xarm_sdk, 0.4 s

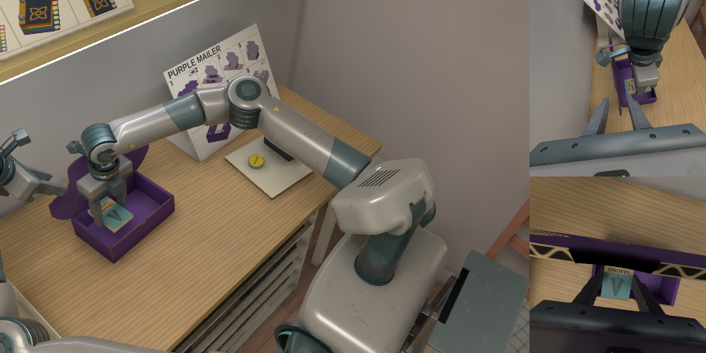R 699 51 100, 9 0 -100, -1 -100 0, 63. L 758 141 244, 10 -59 -80, -99 1 -13, 40. Base. Camera 10 509 1097, 33 -60 -73, -81 -57 10
right.set_servo_cartesian([699.0, 51.0, 100.0, 179.9, -5.1, -0.4])
right.set_gripper_position(422)
left.set_servo_cartesian([757.9, 141.3, 243.9, -170.6, -35.5, -96.3])
left.set_gripper_position(266)
base.move(0.0, 0.0, 0.0)

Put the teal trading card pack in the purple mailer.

right.set_servo_cartesian([702.5, 50.8, 64.7, 179.9, -5.0, -0.4])
right.set_gripper_position(333)
left.set_servo_cartesian([758.0, 140.9, 243.7, -170.6, -35.4, -96.3])
base.move(0.0, 0.1, 0.0)
